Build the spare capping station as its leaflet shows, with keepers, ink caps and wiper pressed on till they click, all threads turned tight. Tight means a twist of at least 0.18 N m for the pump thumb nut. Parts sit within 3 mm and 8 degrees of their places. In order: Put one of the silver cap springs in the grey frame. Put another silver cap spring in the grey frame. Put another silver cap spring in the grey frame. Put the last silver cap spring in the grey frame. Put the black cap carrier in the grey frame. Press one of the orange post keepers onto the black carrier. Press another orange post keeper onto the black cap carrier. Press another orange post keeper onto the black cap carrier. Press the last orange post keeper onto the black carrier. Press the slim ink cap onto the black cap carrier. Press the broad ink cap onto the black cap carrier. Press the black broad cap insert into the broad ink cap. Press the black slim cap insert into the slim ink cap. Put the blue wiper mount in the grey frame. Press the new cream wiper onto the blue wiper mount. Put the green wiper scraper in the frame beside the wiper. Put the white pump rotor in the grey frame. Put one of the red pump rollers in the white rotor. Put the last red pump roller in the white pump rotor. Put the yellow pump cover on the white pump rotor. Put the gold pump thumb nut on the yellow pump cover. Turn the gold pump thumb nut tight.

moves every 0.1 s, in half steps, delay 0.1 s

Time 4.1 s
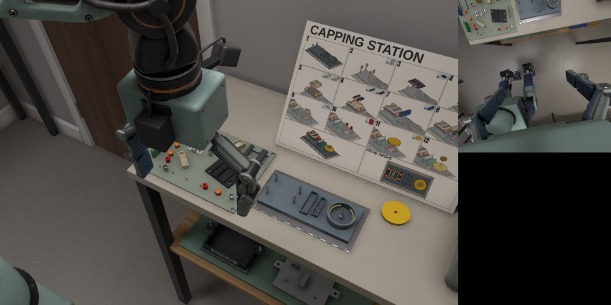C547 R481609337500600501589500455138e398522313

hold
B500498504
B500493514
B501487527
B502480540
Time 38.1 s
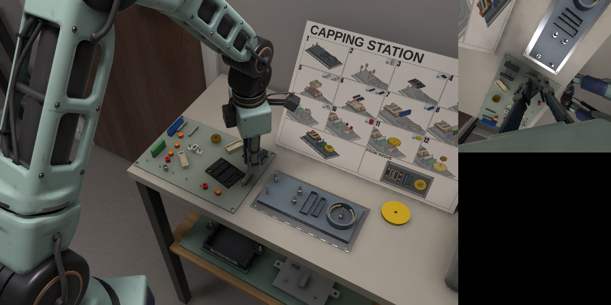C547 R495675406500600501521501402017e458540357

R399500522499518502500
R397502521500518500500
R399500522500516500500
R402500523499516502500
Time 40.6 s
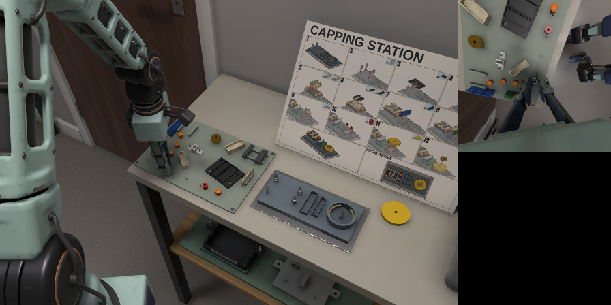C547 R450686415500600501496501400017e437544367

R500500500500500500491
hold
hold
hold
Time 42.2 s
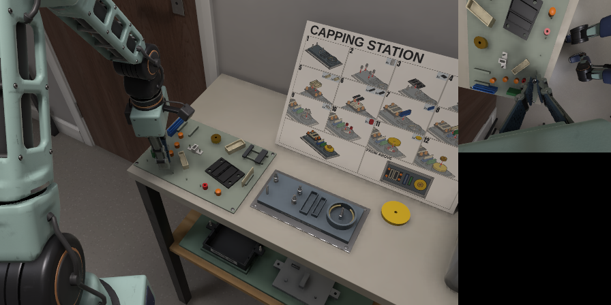C547 R451680415500600501496501400011e436540362

R567456475
R586476468e544488475
R593492464
R594498462
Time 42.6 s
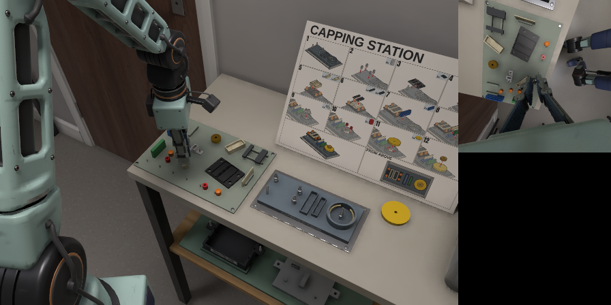C547 R468673408499600501496501400011e445536356

R595500464
R595500464
R597502463
R593500464
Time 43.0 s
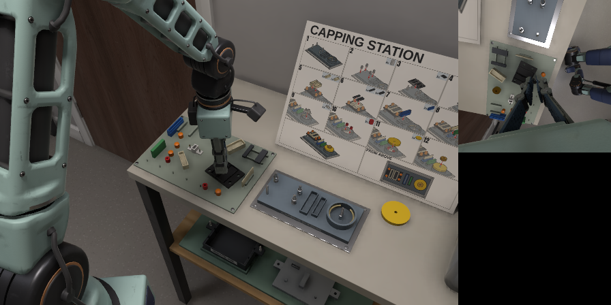C547 R489673400499600501496501400011e455537353

R586500468
R572500472
R556500478
R544502483
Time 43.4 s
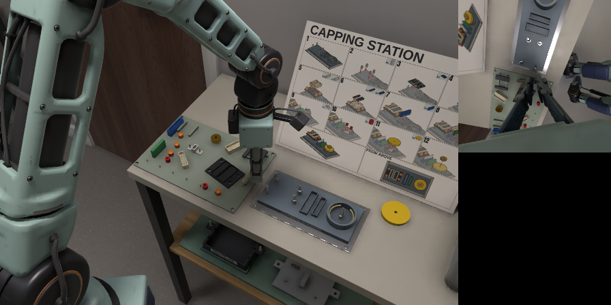C547 R506673394499600501496501400011e462539352

R525508490
R507514498
R499512502
R498506501
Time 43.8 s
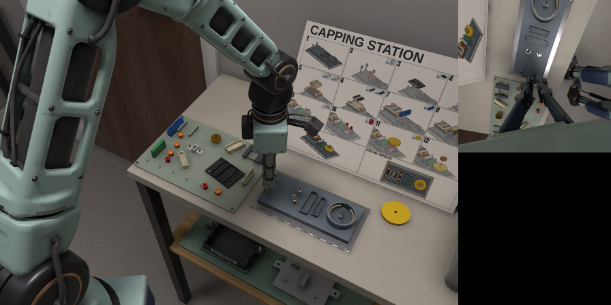C547 R509675393499600501496501400011e465540353

R500502500
R500502500
hold
hold
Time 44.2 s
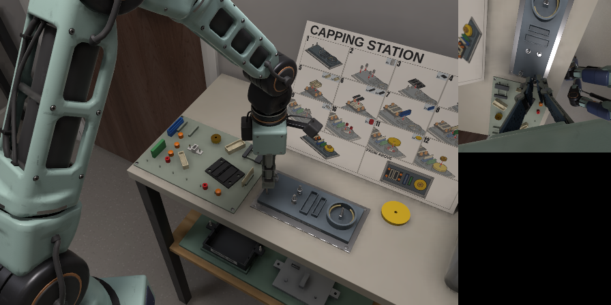C547 R509676393500600501496501400011e465541353

hold
R500502500
R500504500
R500504500
R500504500
R500506500
